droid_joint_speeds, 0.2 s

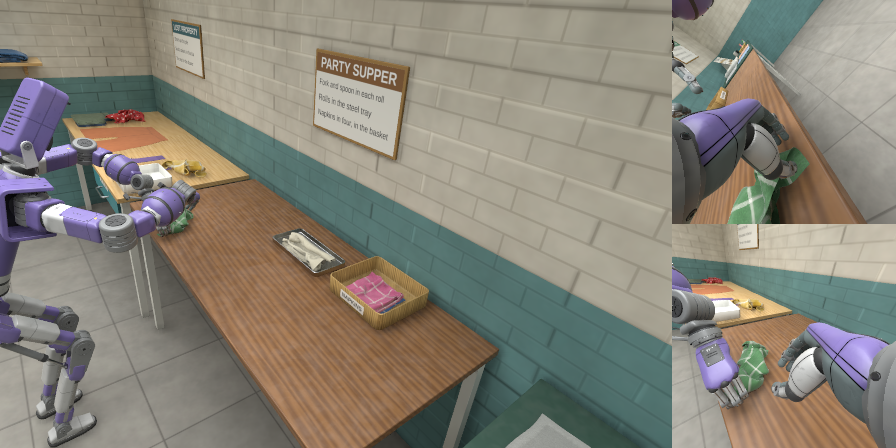R joints 113 67 -76 95 118 -49 -2, 561 -200 173, -10 51 -86, 87 46 17, 26, tips 15 26 124, 21 67 126, 4 68 125, -13 68 122. L joints 125 21 -110 91 114 -33 -51, 515 -76 28, 21 -8 -98, 20 98 -4, 36, tips 14 -21 124, 21 -73 126, 4 -73 125, -12 -73 121. Torso joints 342. Base. Camera -122 -1666 937, 66 59 -46, 70 -71 7

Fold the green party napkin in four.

[0.00, 0.00, 0.00, -0.01, 0.00, 0.00, 0.00, 0.72, 0.000, 0.000, 0.000, 0.000, 0.000, 0.000, 0.000, 0.000, 0.000, 0.000, 0.000, 0.000, -0.04, -0.06, -0.08, -0.10, 0.13, 0.06, -0.12, 0.62, 0.000, 0.000, 0.000, 0.000, 0.000, 0.000, 0.000, 0.000, 0.000, 0.000, 0.000, 0.000, -0.001, 0.000, 0.000, 0.00]
